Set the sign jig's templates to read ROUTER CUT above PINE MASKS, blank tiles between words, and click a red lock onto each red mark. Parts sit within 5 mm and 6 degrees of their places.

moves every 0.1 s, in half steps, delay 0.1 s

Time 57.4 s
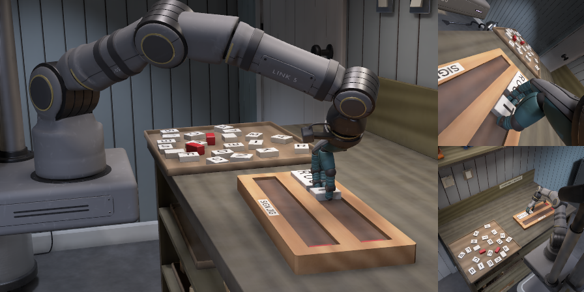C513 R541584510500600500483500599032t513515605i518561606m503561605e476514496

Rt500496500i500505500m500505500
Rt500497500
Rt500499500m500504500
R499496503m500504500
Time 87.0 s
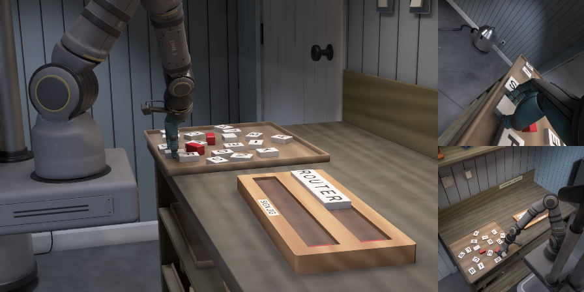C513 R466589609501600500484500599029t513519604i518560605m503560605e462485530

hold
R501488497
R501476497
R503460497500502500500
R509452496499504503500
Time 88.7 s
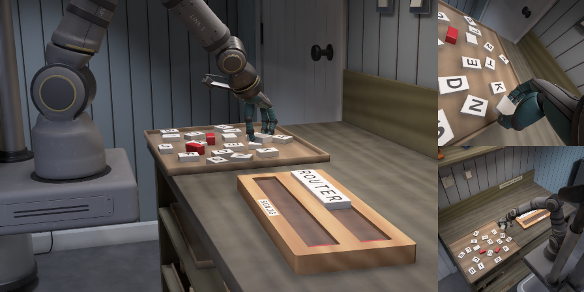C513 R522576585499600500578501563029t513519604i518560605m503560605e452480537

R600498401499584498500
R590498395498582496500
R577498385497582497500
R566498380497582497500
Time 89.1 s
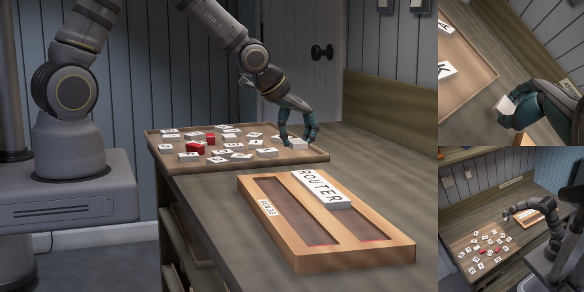C513 R540576568499600501598501517029t513519604i518560605m503560605e453483549

R553496370497582497500
R543498364497582499500e519546566
R531498356497584499500e528550556
R522498351497584499500e535552543
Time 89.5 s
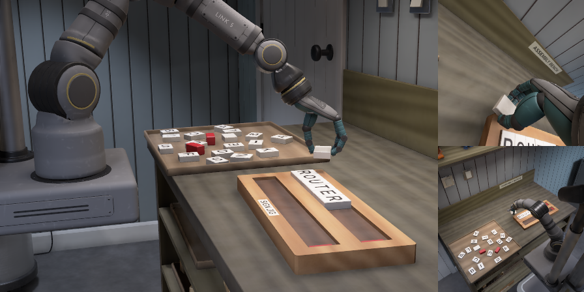C513 R549576545499600501595501468029t513519604i518560605m503560605e457490559

R510500344497584499500e542552529
R503502338497582499500e551554514
R494506333497582499500e559558499
R489512331499580498500e567560483
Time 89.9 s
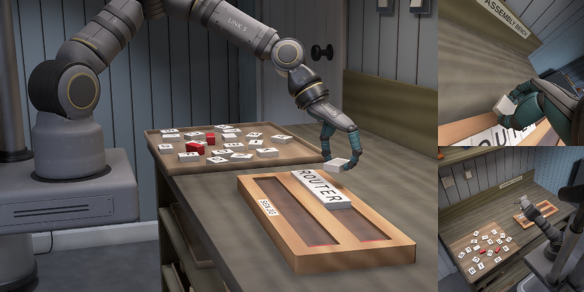C513 R551576518500600500567501426029t513519604i518560605m503560605e465500562

R484516340500576500500
R484518355500568500500
R488516391498550501500
R492512429498532501500
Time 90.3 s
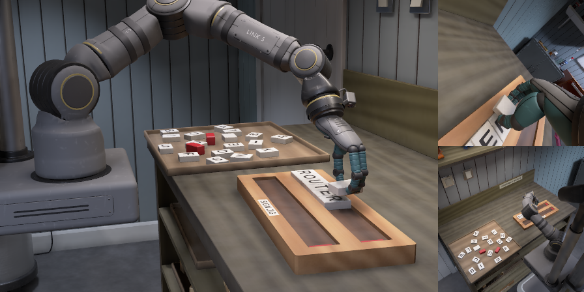C513 R548579491500600501528501404029t513519604i518560605m503560605e477509555

R495506465498516501500
hold
R498500496499502498500
hold
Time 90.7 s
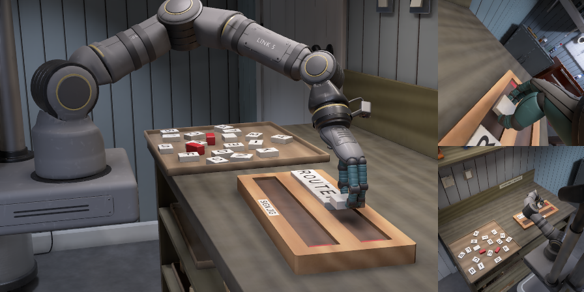C513 R547580484500600500517500402029t513519604i518560605m503560605e479511553

hold
R501508502500498500500
R502516504500496500500
R502518504
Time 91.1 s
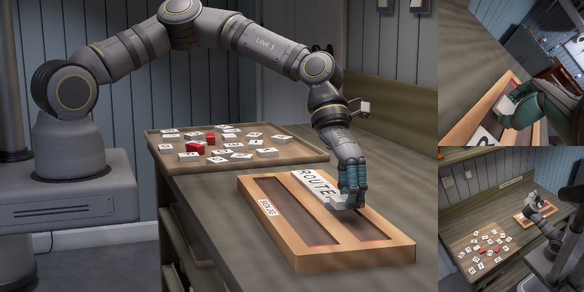C513 R547581484500600500518500402029t513519604i518560605m503560605e479512554

R501516502500496500500
R500514500
R499514498t500510498i500494499m500496499
R499510498t500503500i500498500m500499500
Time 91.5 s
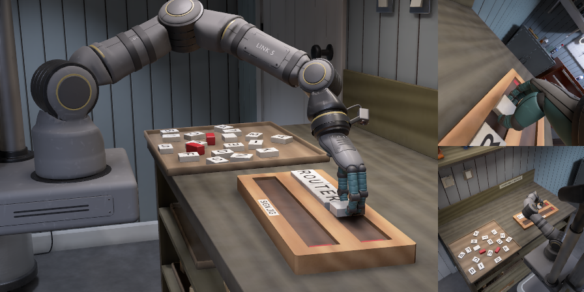C513 R547584485500600500520500402029t513519604i518560605m503560605e479513554

R500506500t500499500i500501500m500501500
R500504500t500499500i500501500m500501500
Rt500499500i500502500m500502500
Rt500498500i500502500m500503500
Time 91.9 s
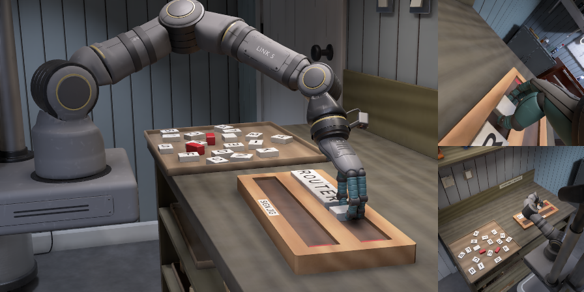C513 R547585485500600500520500402032t512517604i518562605m503562605e479513554

Rt500497500i500503500
Ri500502500m500502500
R500498500
R502492499
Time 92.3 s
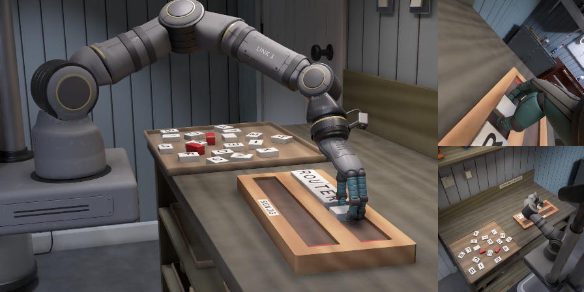C513 R547585485500600500520500402038t512514604i518565605m503565605e479513554

R500482500
R500472504500498500500i500501500
R499466516500492500500
R496464544501476502500
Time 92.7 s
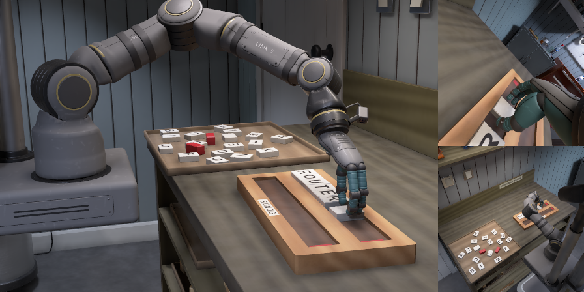C513 R547581485500600500521500402038t512514604i518565605m503565605e478511554

R493466576500460500500t500498500i500501500m500502500
R487474607500442500500
R484484628500432500500
R483494640501424502500
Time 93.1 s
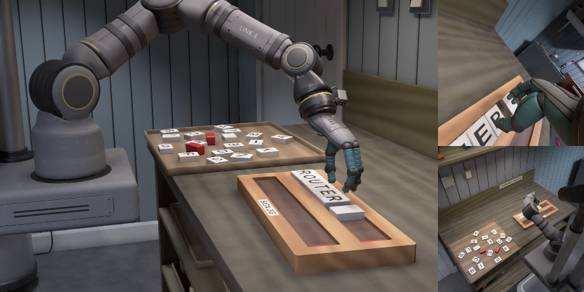C513 R545576502500600500550499413041t512512604i518566605m503567605e467500560

R481498645501422502500
R479500646501420502500
R476500645500420500500
R475500641502420499500
